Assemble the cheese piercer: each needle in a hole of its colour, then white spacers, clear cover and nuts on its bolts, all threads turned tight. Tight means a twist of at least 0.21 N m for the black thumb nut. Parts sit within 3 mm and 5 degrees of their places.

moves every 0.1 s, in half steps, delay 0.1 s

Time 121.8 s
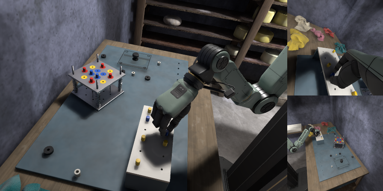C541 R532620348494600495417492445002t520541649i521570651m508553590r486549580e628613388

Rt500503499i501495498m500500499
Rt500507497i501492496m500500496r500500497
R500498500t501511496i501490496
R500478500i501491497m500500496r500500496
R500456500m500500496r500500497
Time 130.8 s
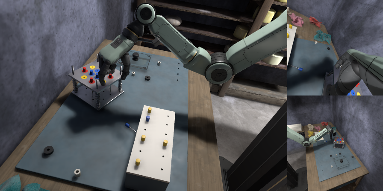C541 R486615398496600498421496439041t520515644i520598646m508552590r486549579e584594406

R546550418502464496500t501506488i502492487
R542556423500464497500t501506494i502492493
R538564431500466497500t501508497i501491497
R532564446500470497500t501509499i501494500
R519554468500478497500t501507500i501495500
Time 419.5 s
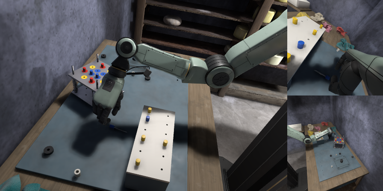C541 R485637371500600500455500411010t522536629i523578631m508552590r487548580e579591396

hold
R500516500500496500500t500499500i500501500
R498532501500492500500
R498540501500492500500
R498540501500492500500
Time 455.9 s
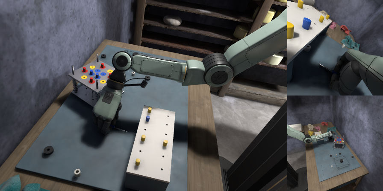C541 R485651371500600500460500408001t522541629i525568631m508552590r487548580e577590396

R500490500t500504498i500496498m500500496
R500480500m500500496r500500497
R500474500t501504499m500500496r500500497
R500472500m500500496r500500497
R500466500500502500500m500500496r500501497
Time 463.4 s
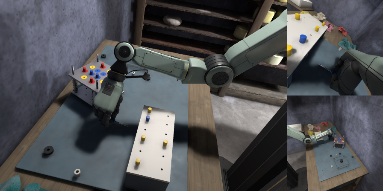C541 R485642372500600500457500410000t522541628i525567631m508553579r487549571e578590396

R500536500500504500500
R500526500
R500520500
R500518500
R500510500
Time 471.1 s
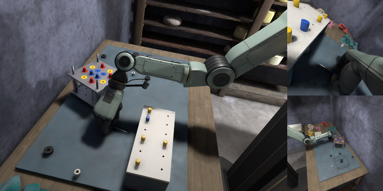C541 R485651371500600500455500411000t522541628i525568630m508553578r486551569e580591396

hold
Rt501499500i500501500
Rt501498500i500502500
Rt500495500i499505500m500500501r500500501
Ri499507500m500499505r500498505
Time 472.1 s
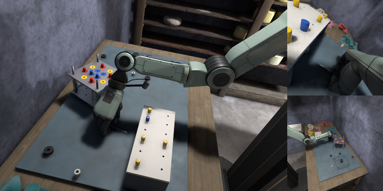C541 R485651371500600500455500411010t522535629i523577631m508553587r487549578e580591396

hold
Rm500500501
hold
R500492500
R500478500
R500464500
R500454500
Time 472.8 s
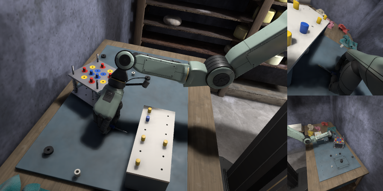C541 R485648371500600500455500411010t522536629i524577631m508553589r487548579e580591396

R500454500
R500460500
R500472500
hold
R501498502
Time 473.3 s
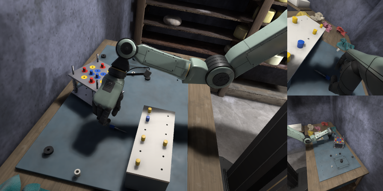C541 R485637371500600500455500411010t522536629i524577631m508553589r487548579e579591396

hold
R500500500
R500508500500498500500t500499500i500501500
R500522500500494500500
R500536500499492498500
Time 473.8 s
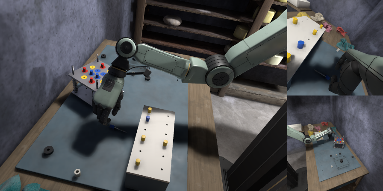C541 R485638372500600500456500410010t522536629i524577631m508553589r487548579e579591396

R497542500500490500500
R497540500498492501500
R500534500
R501526502
R500520500
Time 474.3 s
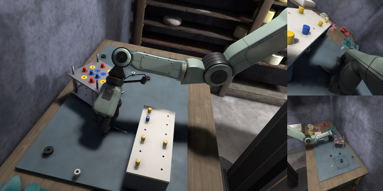C541 R485648372500600499462499408011t522535629i524578631m508553589r487548579e577589396

R500514500
hold
hold
hold
Rt500504500i500496500
Rt500505500i500495500
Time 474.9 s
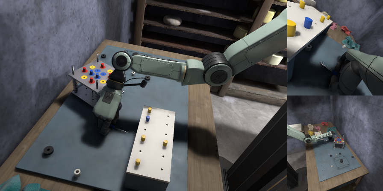C541 R485651372500600499462499408011t522535629i524578631m508553589r487548579e577589396

Ri501495500
Ri501495500
Ri501495500
Rt500501500i500495500
Rt500503500i500495500
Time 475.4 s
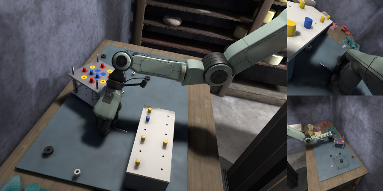C541 R485651372500600499462499408002t522540629i525570631m508553589r487548579e577589396

Rt500501499i500499499
R500500500t500503498i500498498m500500498r500500498
Ri501497497m500500496r500500496
R500496500t501504498i501496498
R500486500m500500496r500500496
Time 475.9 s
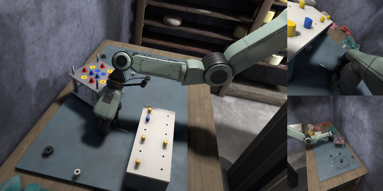C541 R485651372500600499462499408001t522541629i525568630m508553587r487548577e577589396

R500480500m500500496r500500497
R500478500m500500496r500500497
R500474500t500504499m500500496r500501497
R500468500
R500470500502504499500m500501497r500501498
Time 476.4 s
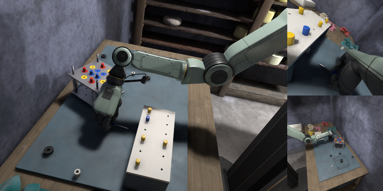C541 R485646372500600499462499408000t522541629i525568630m508553581r487549572e577589396

R502480499502508499500
R502500499500510500500r499502499
R502524499500508500500
R503536500500504500500
R500532500
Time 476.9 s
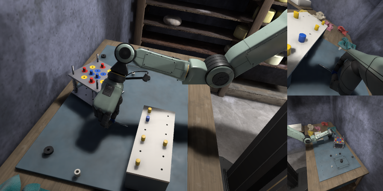C541 R485644371500600500456500410001t522541629i525568630m508554578r486551569e579591396

R500522500
R500518500
R500514500
R500508500
hold
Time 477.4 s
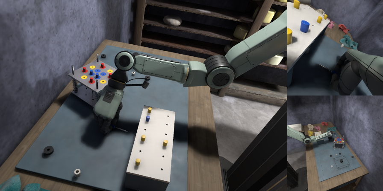C541 R485650371500600500455500411001t522541629i525568630m508554578r486551569e579591396

hold
hold
Rt500502499i500498499
Rt501500500i500499500
Rt500499500i500501500
Rt500499500
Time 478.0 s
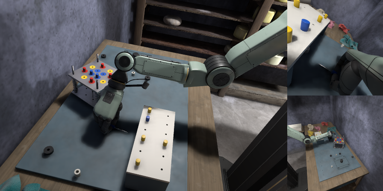C541 R485651371500600500455500411002t522540629i525568631m508554578r486551569e580591396

Rt500499500i500501500
Rt500499500i500501500
Rt500495500i500505500m500500501
Ri499507500m500499506r500498505
Rt500497500i499506500m500499508r501498507
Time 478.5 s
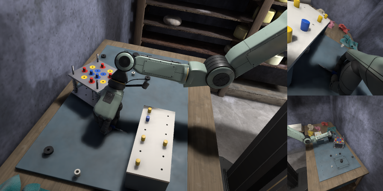C541 R485651371500600500455500411007t522537629i525572631m508554579r486551570e580591396

Rm500499508r501498507
Rm500500505r500499505
R500498500m500500503
Rm500500502r500500502
hold
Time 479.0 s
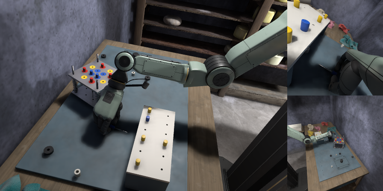C541 R485651371500600500455500411010t522535629i524577631m508552588r486548579e580591396

Rt500501500
hold
R500492500
R500478500
R500464500
R500454500
R500454500
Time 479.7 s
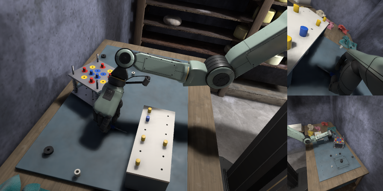C541 R485646371500600500455500411009t522536629i524577631m508552589r487549580e580591396

R500460500
R500474500
R500488500
hold
hold
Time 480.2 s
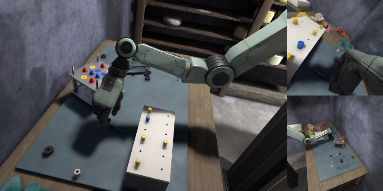C541 R485637371500600500455500411009t522536629i524577631m508552589r487549580e579591396

R501516502500498500500t500499500i500501500
R501532502500494500500
R501540502500492500500
R498540501500494500500
R500538500500496500500
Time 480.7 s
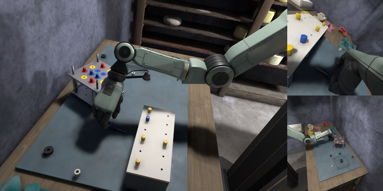C541 R485643372500600500459500409011t522535629i524578631m508552589r487549580e578590396

R500532500
R500524500
R500516500
R500508500
hold
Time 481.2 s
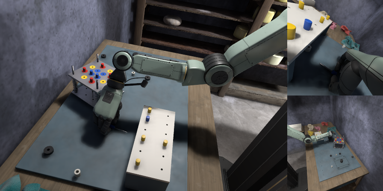C541 R485651372500600500460500408011t522535629i524578631m508552589r487549580e578590396

hold
Rt500502500i500498500
Rt500505500i500495500
hold
Ri500495500
Ri501495500
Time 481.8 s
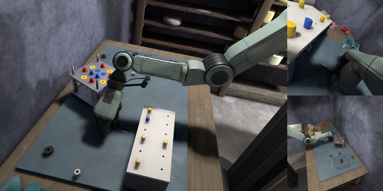C541 R485651372500600500460500408004t522539629i524573631m508552589r487549580e578590396

Rt500501500i501495500
Rt500502500i501495500
Rt500500499i499500500
Rt500501499i500498499m500500499r500500499
Rt500503498i500497498m500500496r500500496
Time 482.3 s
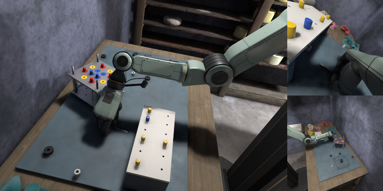C541 R485651372500600500460500408001t522540629i524569631m508552589r487549580e578590396

hold
R500490500t501504498i501496498m500500496r500500496
R500482500t501504499m500500496r500500497
R500478500m500500496r500500497
R502478499m500500496r500501497
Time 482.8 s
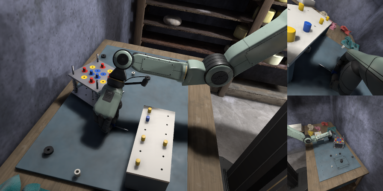C541 R485649372500600500460500408000t522541628i525568630m508553583r487549574e578590396

R500472500m500500496r500501497
R500468500500502500500
R500474500500506500500m500501498r500501498
R502488499499508498500
R499512498499506498500
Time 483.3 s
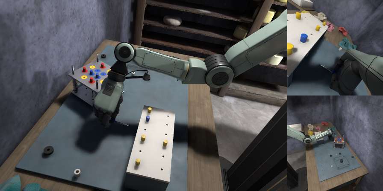C541 R485642372500600500458500409000t522541629i525568630m508553578r487550570e579590396

R499532498500504500500
R500534500
R500526500
R500520500
R500518500
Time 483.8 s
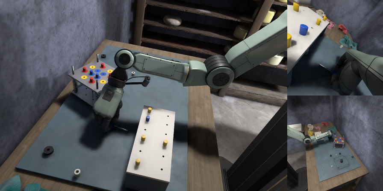C541 R485649371500600500455500411001t522541629i525568630m508554578r487551569e579591396

hold
R500502500
hold
hold
Rt500503499i500498499
Rt500501500i500499500
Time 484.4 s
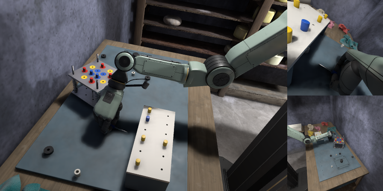C541 R485651371500600500455500411001t522541629i525568630m508554578r487551569e580591396

Rt500499500i500501500
hold
Rt500499500
Rt500499500i500501500
Rt500497500i499503500
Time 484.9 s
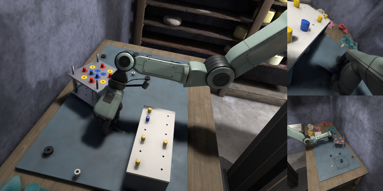C541 R485651371500600500455500411002t522540629i525569631m508554578r487551569e580591396

Rt500494500i499508500m500499503r500499503
Rt500496500m500499507r500499506
Rt500499500m500499508r500499507
Rm500500507r500499506
Rm500500505r500499504
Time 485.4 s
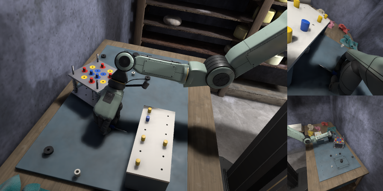C541 R485651371500600500455500411010t522535629i524577631m508552585r487549576e580591396

hold
Rr500500501
Rr500500501
hold
R500496500
R500484500
R500472500
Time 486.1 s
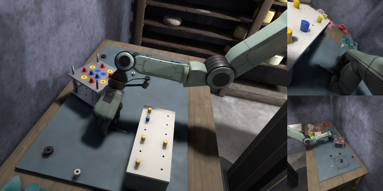C541 R485650371500600500455500411010t522536629i524577631m508552589r487548580e580591396

R500460500
R500452500
R500456500
R500466500
R500480500
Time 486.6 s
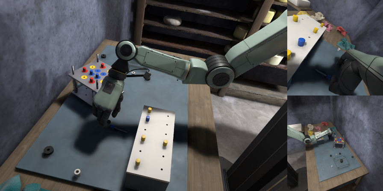C541 R485639371500600500455500411010t522536629i524577631m508552589r487548580e579591396

hold
hold
hold
R501516502500498500500t500499500i499501500
R501532502500494500500
R500540500500490500500i500501500
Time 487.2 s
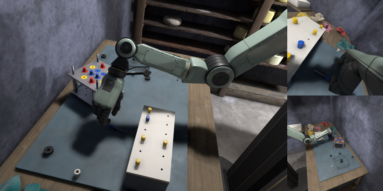C541 R485638371500600500456500410010t522535629i523577631m508552589r487548580e579591396

R498540501500490500500
R500538500500494500500
R500532500
R500522500
R500516500
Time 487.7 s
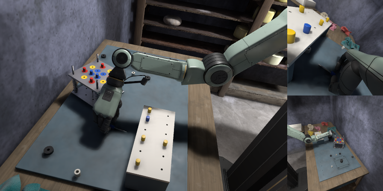C541 R485649372501600500462500408011t522535629i523578631m508552589r487548580e577589396

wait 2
R500500500
hold
Rt500502500i500498500
Rt500505500i500495500
hold
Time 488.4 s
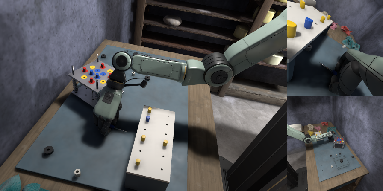C541 R485651372500600500462500408010t522536629i523577631m508552589r487548580e577589396

Ri500495500
Ri500495500
Rt500501500i500495500
Rt500501500i500495500
Rt500503500i500498500
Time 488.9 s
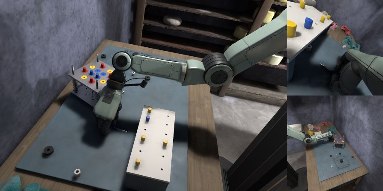C541 R485651372500600500462500408002t522540629i524569631m508552589r487548580e577589396

Rt500501499i500499499
Rt501503498i501497498m500500498r500500498
Rm500500496r500500496
R500490500t501503498i501496498
R500482500t500503499m500500496r500500496
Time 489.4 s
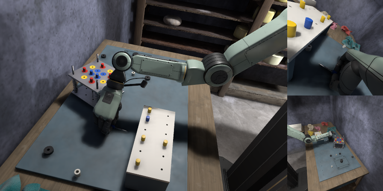C541 R485651372500600500462500408000t522541628i525568630m508552586r487548577e577589396

R500478500m500500496r500500497
R500478500m500500496r500500497
R500472500m500500496r500501497
R500468500500502500500
R500474500500506500500m500501497r500501498
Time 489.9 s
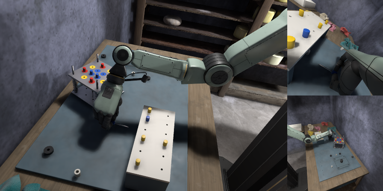C541 R485644372500600500461500408000t522541628i525568630m508552580r487549572e577590396

R502486499500510500500
R500510500500510500500t501503499r500501498
R500534500500506500500
R500536500
R500526500
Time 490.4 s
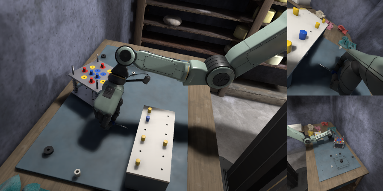C541 R485646372500600500455500411000t522541628i525568630m508553578r487550569e580591396

R500520500
R500518500
R500510500
hold
hold
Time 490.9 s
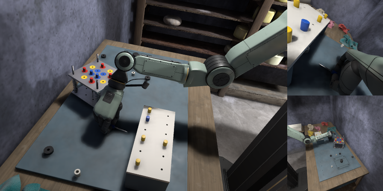C541 R485651372500600500455500411000t522541628i525568630m508553578r487550569e580591396

Ri500497499
Rt500501500i500499500
Rt500499500i500501500
hold
Rt500499500
Rt500499500i500501500
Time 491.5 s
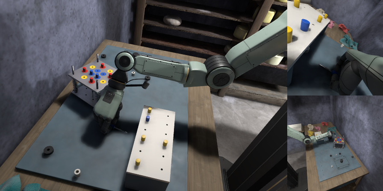C541 R485651372500600500455500411002t522540629i525569631m508553578r487550569e580591396

Rt500497500i500503500
Rt500494500i499508500m500499503r500499503
Rt500496500m500499507r500499506
Rt500499500m500500507r500499507
Rm500500507r500499506
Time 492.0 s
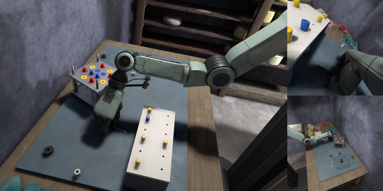C541 R485651372500600500455500411010t522535628i524576631m508552581r487549572e580591396

Rm499500505r500499504
Rr500500503
Rr500500502
Rm500500501
hold
R500498500
R500486500
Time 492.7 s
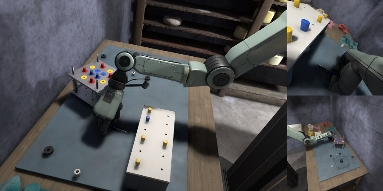C541 R485651372500600500455500411010t522536628i524577631m508552589r487548580e580591396

R500470500
R500458500
R500452500
R500456500
R500466500
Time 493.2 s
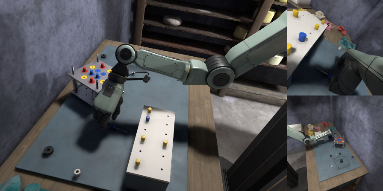C541 R485642371500600500455500411010t522536628i524577631m508552589r487548580e580591396

R500482500
R500494500
hold
hold
R501516502499498498500t500499500i499501500
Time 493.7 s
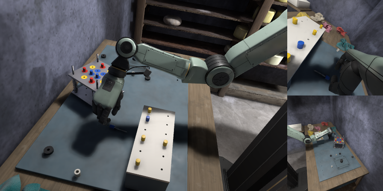C541 R485637371500600500455500411010t522536628i524577631m508552589r487548580e579591396

R501532502500494500500
R500540500500492500500
R498540501500492500500
R498536501
R500532500
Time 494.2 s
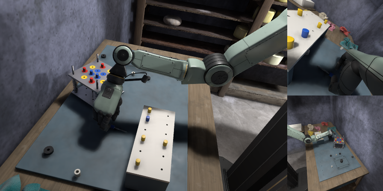C541 R485646372501600500460500408011t522535628i523578631m508552590r487548580e578590396

R502524499
R500516500
R500508500
hold
hold
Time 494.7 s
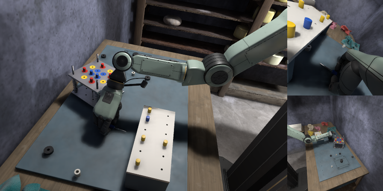C541 R485651372500600500460500408011t522535628i523578631m508552590r487548580e578590396

Rt500501500i500498500
Rt500505500i500495500
hold
Ri500495500
Ri500495500
Ri501495500
